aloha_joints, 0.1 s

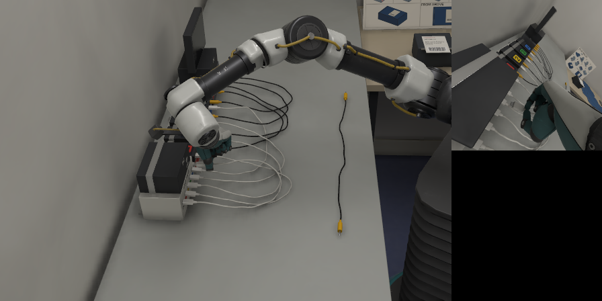R joints -29 134 58 -63 99 -53, 425 -562 946, -3 5 -100, -86 -50 0, 0, tips 16 38 107, 19 52 108, 7 44 67, -10 42 60, -22 40 54. Torso joints 193. Base. Camera 1205 159 1815, -60 -51 -62, -60 80 -8
[-0.504, 2.331, 1.019, -1.102, 1.736, -0.924, 0.00, 0.016, 0.038, 0.107, 0.019, 0.052, 0.108, 0.007, 0.044, 0.067, -0.010, 0.042, 0.060, -0.022, 0.040, 0.054, 0.193, 0.000, 0.000, 0.000]

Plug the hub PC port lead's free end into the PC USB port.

[-0.503, 2.331, 1.019, -1.102, 1.736, -0.923, 0.01, 0.018, 0.042, 0.104, 0.020, 0.048, 0.106, 0.007, 0.044, 0.066, -0.010, 0.042, 0.060, -0.021, 0.040, 0.054, 0.193, 0.000, 0.000, 0.000]
